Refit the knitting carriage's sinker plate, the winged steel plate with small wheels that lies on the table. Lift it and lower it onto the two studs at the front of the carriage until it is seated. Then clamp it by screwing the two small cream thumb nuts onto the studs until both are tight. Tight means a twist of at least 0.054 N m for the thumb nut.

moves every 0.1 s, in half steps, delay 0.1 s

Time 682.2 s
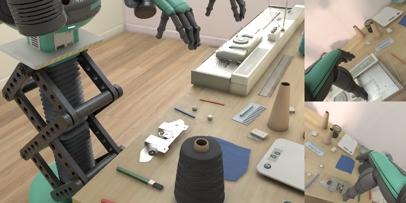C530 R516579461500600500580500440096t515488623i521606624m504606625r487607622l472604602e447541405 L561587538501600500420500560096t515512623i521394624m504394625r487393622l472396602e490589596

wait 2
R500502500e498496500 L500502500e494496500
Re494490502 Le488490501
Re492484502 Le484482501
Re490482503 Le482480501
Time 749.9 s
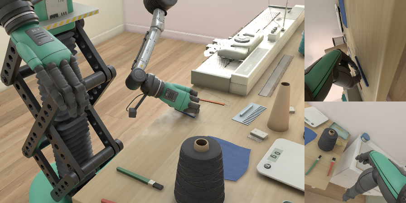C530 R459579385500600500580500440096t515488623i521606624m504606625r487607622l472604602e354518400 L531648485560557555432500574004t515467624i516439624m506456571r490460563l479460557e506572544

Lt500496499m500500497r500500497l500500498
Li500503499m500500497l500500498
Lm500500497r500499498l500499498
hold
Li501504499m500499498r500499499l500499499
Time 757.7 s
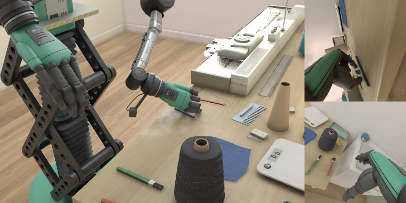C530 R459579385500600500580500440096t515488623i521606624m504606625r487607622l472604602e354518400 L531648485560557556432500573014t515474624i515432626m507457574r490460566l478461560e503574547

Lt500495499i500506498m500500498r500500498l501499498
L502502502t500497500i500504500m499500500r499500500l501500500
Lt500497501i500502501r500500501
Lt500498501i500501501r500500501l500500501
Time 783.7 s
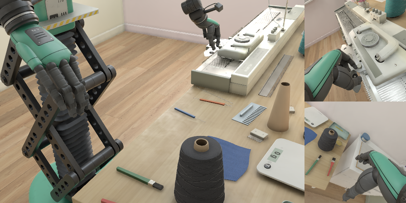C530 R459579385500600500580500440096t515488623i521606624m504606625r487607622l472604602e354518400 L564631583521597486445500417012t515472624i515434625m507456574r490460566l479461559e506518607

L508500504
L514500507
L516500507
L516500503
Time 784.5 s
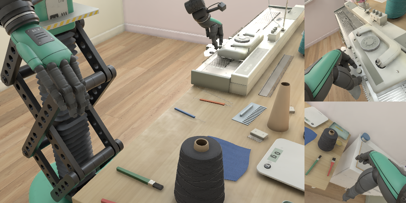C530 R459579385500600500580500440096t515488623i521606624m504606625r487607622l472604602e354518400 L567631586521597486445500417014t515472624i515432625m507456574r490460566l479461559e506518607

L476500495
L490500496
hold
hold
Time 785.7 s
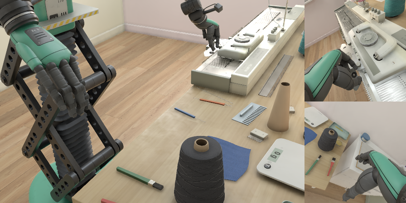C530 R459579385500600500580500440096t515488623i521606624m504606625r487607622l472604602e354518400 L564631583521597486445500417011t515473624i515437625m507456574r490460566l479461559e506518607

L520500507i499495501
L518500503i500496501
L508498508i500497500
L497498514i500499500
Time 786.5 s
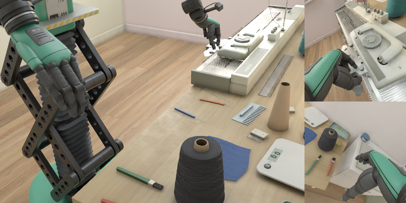C530 R459579385500600500580500440096t515488623i521606624m504606625r487607622l472604602e354518400 L563631585521597486445500417013t515473624i515433626m507456574r490460566l479461559e506517607

hold
hold
L497500482
L494498468
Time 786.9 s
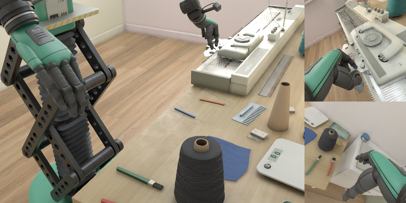C530 R459579385500600500580500440096t515488623i521606624m504606625r487607622l472604602e354518400 L562631584521597486445500417013t515473624i515433626m507456574r490460566l479461559e506517607

L501498476
L510500494
L512500509
L511500515
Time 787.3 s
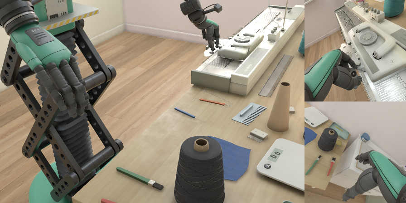C530 R459579385500600500580500440096t515488623i521606624m504606625r487607622l472604602e354518400 L563631581521597486445500417012t515473624i515435625m507456574r490460566l479461559e506519607

L515500515
L519500513i500496500
L518498507i500495501
L518498503i500495501
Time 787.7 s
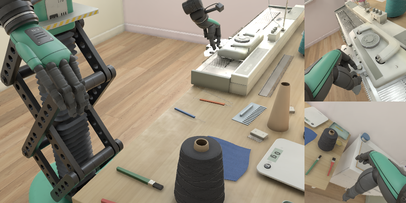C530 R459579385500600500580500440096t515488623i521606624m504606625r487607622l472604602e354518400 L566631585521597486445500416012t515472624i515435625m507456574r490460566l479461559e506518607

L512498507i500496501
L501500514
L480500507i500501500
L470498495
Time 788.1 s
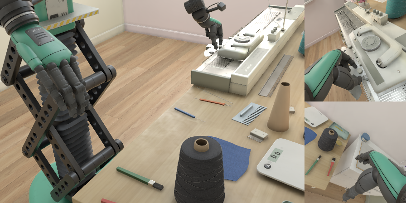C530 R459579385500600500580500440096t515488623i521606624m504606625r487607622l472604602e354518400 L566631586521597486445500417014t515472624i515431626m507456574r490460566l479461559e506518607

L478498493
L492500498i500501500
hold
hold
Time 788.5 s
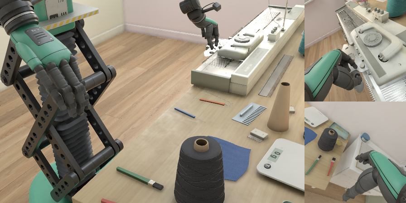C530 R459579385500600500580500440096t515488623i521606624m504606625r487607622l472604602e354518400 L563631585522597486445500417013t515473624i515433626m507456574r490460566l479461559e506517607

L497500482
L494500468
L501500476
L510500494
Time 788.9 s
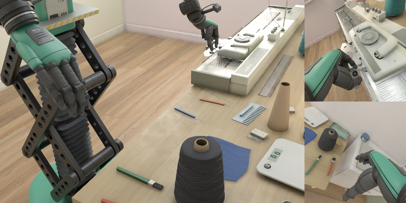C530 R459579385500600500580500440096t515488623i521606624m504606625r487607622l472604602e354518400 L562631581521597486445500417013t515473624i515433626m507456574r490460566l479461559e506518607

L512498509
L513498515
L515498515
L519498515i499493501
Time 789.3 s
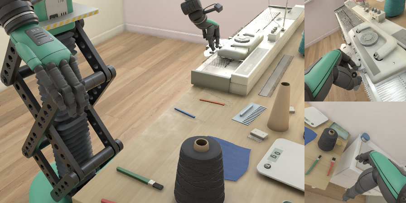C530 R459579385500600500580500440096t515488623i521606624m504606625r487607622l472604602e354518400 L564631583521597485445499417009t515473624i516440624m507456574r490460566l479461559e506519607

L523498513i499490501
L522498509i499488502
L516498509i498487502
L511498514i499487502
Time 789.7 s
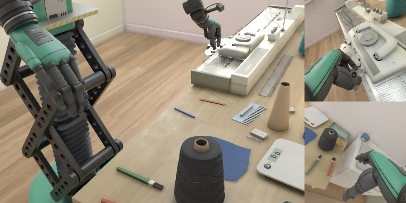C530 R459579385500600500580500440096t515488623i521606624m504606625r487607622l472604602e354518400 L565631585521597486445500416010t515472624i516439624m507456574r490460566l479461559e506519607

L494498508i499487502
L480498499
L480500495i499493501
Li500504500
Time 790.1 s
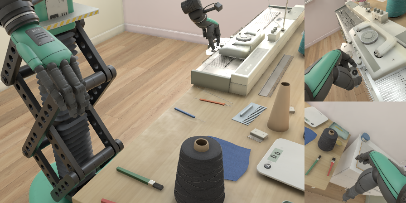C530 R459579385500600500580500440096t515488623i521606624m504606625r487607622l472604602e354518400 L563631585521597486445500417017t515472624i515425626m507456574r490460566l479461559e506517607

Li500508499
hold
Lt500499500i500505499
L502500500500494500500t501498500i501504499r500500499
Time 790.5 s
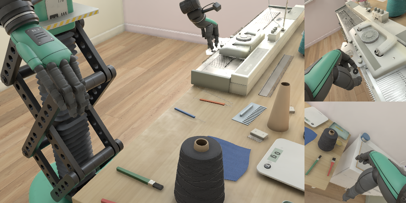C530 R459579385500600500580500440096t515488623i521606624m504606625r487607622l472604602e354518400 L563631585521597486445500417013t515473624i515432625m507456574r490460566l479461559e506517607

L502500502500488500500t500495499i501507499m500500497r500500497l500500498
L504500504500482500500t500501500i500500501m499500500r500499500l500500501
L506500504500476500500t500497500i500503500m499500500r500499500l500500499
L508500506500472500500t500502501i500498501m500500502r500500502l500500501
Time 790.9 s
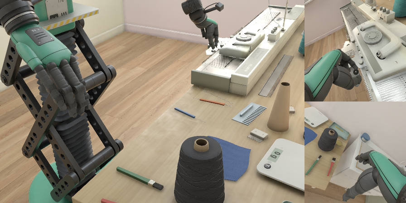C530 R459579385500600500580500440096t515488623i521606624m504606625r487607622l472604602e354518400 L563631586523597488454500411009t515470624i515436625m506456573r490460565l479461559e506518607

L508500508500468500500i500499500
L508500506500466500500
L508500506500466500500
L508500506500468500500
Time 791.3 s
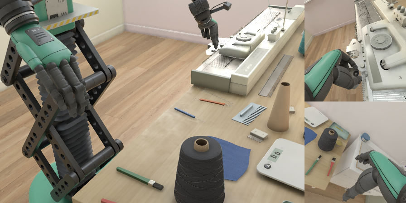C530 R459579385500600500580500440096t515488623i521606624m504606625r487607622l472604602e354518400 L565631588525597494477500403011t515471624i516435625m506456574r490460566l478461559e507523606

L508500506500470500500
L510500506502474500500
L514500503500480500500
L518502503500490500500
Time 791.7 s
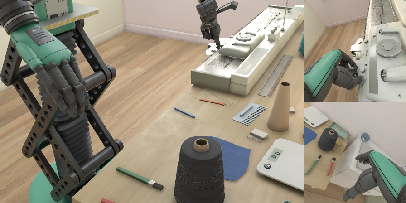C530 R459579385500600500580500440096t515488623i521606624m504606625r487607622l472604602e354518400 L568631589526596500498500400011t515471624i516435625m506456574r490460566l478461559e508528604

L520502501t501500500
L516502499500500500500
L506502500
hold
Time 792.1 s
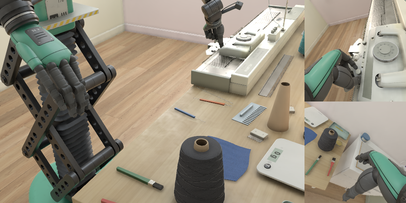C530 R459579385500600500580500440096t515488623i521606624m504606625r487607622l472604602e354518400 L571632589526597500501500400010t514471624i516435625m506456574r490460566l478461559e508531603

Lt501501500
hold
Lt502501500
Lt502499500i500502500
L504500500t501494499i500506499m500500499r500500499
Lt502486497i502514496m500500497r500500497l501499498
L504500500t503477492i503522491
Lt504474490i505524489m500500497r500500497l501500497
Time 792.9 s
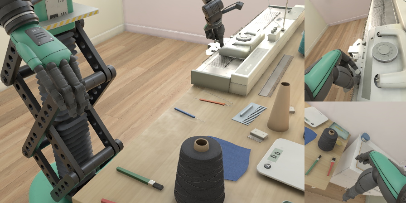C530 R459579385500600500580500440096t515488623i521606624m504606625r487607622l472604602e354518400 L571632589526597500501500400003t514466623i516440624m506456572r490460564l479460558e508531602

Lt504472488i505526488m500500497r500500497l500500498
L502498502500502500500t505472487i506527487m500500497r500500497l500500498
L502498502500514500500t505470486i505528486m500500497r500500497l500500498
L502498504500528500500m500500497r500500497l500499498
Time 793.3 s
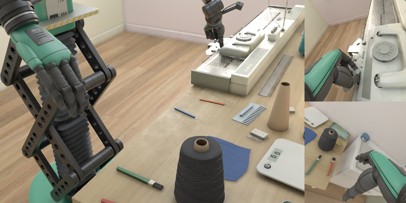C530 R459579385500600500580500440096t515488623i521606624m504606625r487607622l472604602e354518400 L571632589525597500501500400001t514465623i516442624m507456569r490460561l479460556e508531602

L502498504500534498500i506528486m500500497l500499498
L504498504500534498500m500500497r500499497l500499498
L504496504500534500500
L504496504500534500500t506470486m500499498l500499498
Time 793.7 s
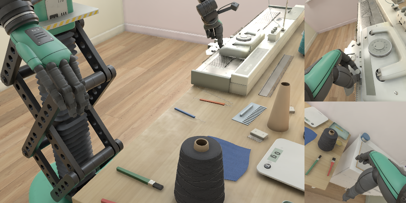C530 R459579385500600500580500440096t515488623i521606624m504606625r487607622l472604602e354518400 L571632590525597494478500402001t513465623i516442624m507456565r491460558l479459553e507527605

L504498504500534498500t506470486m500499498r499499499
L506498502500534498500
L506496502500522500500
Lr500498499
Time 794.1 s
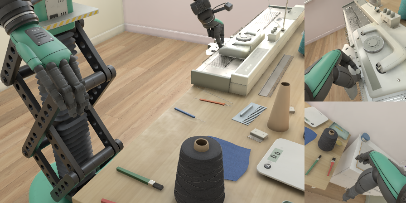C530 R459579385500600500580500440096t515488623i521606624m504606625r487607622l472604602e354518400 L571632590523597488455500411002t515465624i516442624m507455563r490458556l478458551e506521606

hold
hold
L504496500t503476490i504521491
L502496502500498498500t501492498i501507498
L500496502500486498500t500501500i500499500r500501500
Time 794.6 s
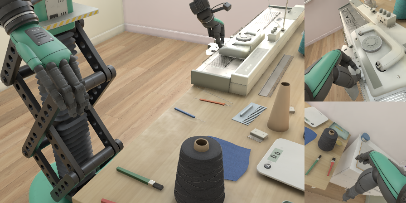C530 R459579385500600500580500440096t515488623i521606624m504606625r487607622l472604602e354518400 L571632590522597488452500412002t516465624i516442624m507455563r490457556l478458551e506521606

L498496502500474500500t500501500
L498496500500468500500t500501499i500499499
L500498498500466500500i500498500
L500498496500466500500
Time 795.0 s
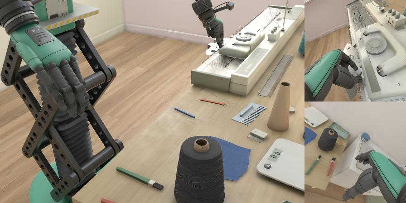C530 R459579385500600500580500440096t515488623i521606624m504606625r487607622l472604602e354518400 L571632590525597491467500406007t515469624i516441624m507455563r490458556l478458551e507523606

L500500496500466502500i500499500
L502500496502466502500t501499500i500501500
L502500496502468500500e509522486
L502500498500480500500
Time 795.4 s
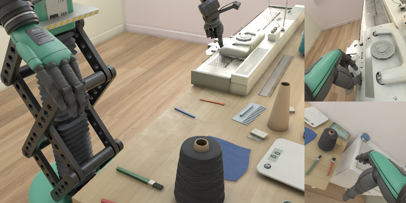C530 R459579385500600500580500440096t515488623i521606624m504606625r487607622l472604602e354518400 L571632590525597498492500400007t515469623i516439624m507455563r490458556l478458551e508529604

Lt502499500
hold
hold
Lt501498500i500499500m499501511r500502510l501503508
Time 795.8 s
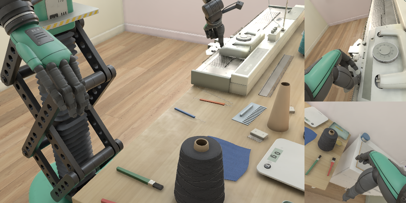C530 R459579385500600500580500440096t515488623i521606624m504606625r487607622l472604602e354518400 L571632590526597500501500400007t515469624i516440624m507455563r490458556l478458551e509530602

L502502500t501493499i500505499m500501510r500502508l501502507
Lt502486496i502511496m500500504r500500503l500501503
L502502500t503482494i503516494m500500497r500500497l500500498
Lt503479492i503519492r500500497l501499498
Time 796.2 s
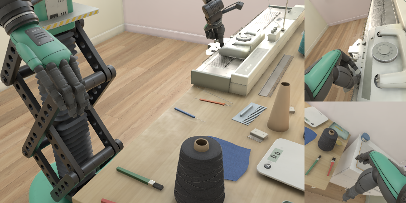C530 R459579385500600500580500440096t515488623i521606624m504606625r487607622l472604602e354518400 L571632590526597500501500400003t514467623i516441624m507456571r490459562l479460557e509530602

L502500502500502500500t504475490i504523490m500500497r500500497l501499498
L502500502500514500500t505471487i505526487m500500497l501499498
L500500502500528500500t506468484i506529484m500500497r500499497l500500498
L502500504500534498500t507464481i507532481m500500497l500500498
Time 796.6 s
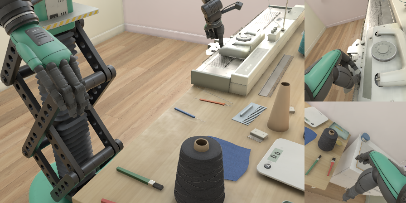C530 R459579385500600500580500440096t515488623i521606624m504606625r487607622l472604602e354518400 L571632590525597498494500400001t513465623i516442624m506456566r490459559l479460554e509530603

L502500504500534498500t508464481i508534480
L504500504500534500500i507534480m500499498r499499499l500499498
L504500504500534500500t506464480r499499499
L506500504500534500500
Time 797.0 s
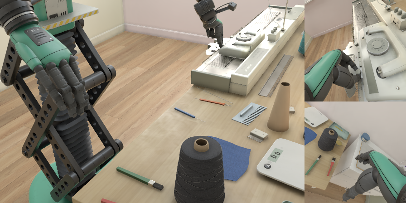C530 R459579385500600500580500440096t515488623i521606624m504606625r487607622l472604602e354518400 L571632590524597492469500405002t516466623i516443623m507455563r490458557l479459551e507525605

L506500502500532500500
L506500502498522498500
hold
hold
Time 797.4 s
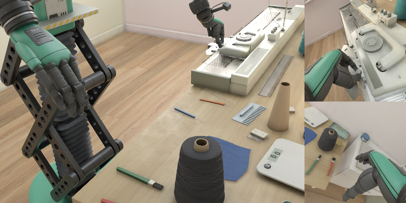C530 R459579385500600500580500440096t515488623i521606624m504606625r487607622l472604602e354518400 L571632590523597487452500412001t516465623i516443623m507455563r490458556l478459551e506520606

hold
L506500500t501480492i503518492
L502498502t500499500i500501500
L500496502t500501500i500499500
L498494502t500500499i500498500
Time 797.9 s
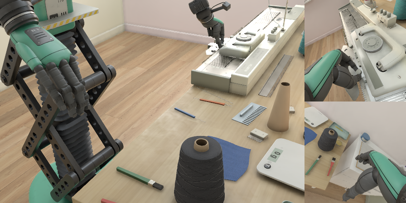C530 R459579385500600500580500440096t515488623i521606624m504606625r487607622l472604602e354518400 L571632590523597487452500412004t516468624i516442624m507455563r490458556l478459551e506520606

L494488504t500499499
L490484506
Li500501500
Lt500501500i500500501m500501503r500501502l500501501
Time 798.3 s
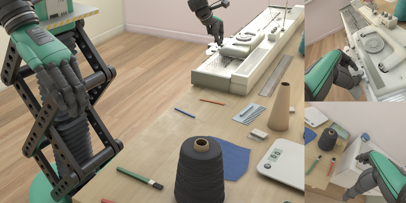C530 R459579385500600500580500440096t515488623i521606624m504606625r487607622l472604602e354518400 L569630591523596487452500412005t516468623i516441624m507455563r490458556l478459551e506517607

L500500500t499502501i499498501m500502504r501503503l500501503
Li499497501m500501507r500501506l501503504
L500496500i499497501m500500505r500500504l501501505
L498484500i500498501m500500503r500501503
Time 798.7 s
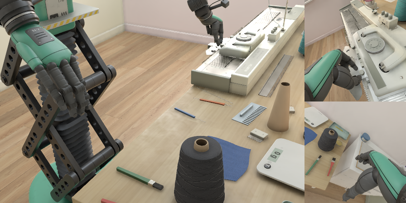C530 R459579385500600500580500440096t515488623i521606624m504606625r487607622l472604602e354518400 L569630591523597487452500412007t516470624i515438625m507457569r490460561l479461555e506517607

L494466502t500503500i500496500m500500502r500500502l500500503
L492444504t500509501i500491500m500500502r500500502
L494426504t500511501i500489500m500500502r500500502l500500502
L494418504t500508500m499500502r500500502
